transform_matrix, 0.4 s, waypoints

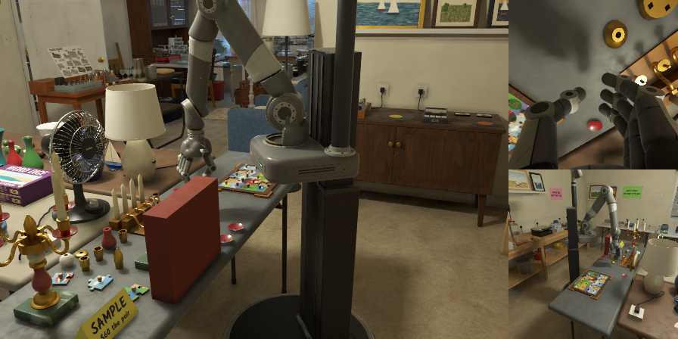R 329 -244 118, 3 -2 -100, 98 19 3, 24, tips 0 -25 176, 30 22 178, 0 22 178, -30 22 178. Base. Camera 480 1321 722, -22 -92 -34, -97 24 -2
matrix: -0.186 0.982 0.031 0.329 0.982 0.186 -0.016 -0.244 -0.022 0.027 -0.999 0.118; gripper: 0.024; thumb: 0.000 -0.025 0.176; index: 0.030 0.022 0.178; middle: 0.000 0.022 0.178; ring: -0.030 0.022 0.178
base: 0.000 0.000 0.000

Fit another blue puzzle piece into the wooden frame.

matrix: -0.607 0.794 0.042 0.435 0.794 0.608 -0.001 -0.193 -0.026 0.033 -0.999 0.134; middle: 0.000 0.023 0.178
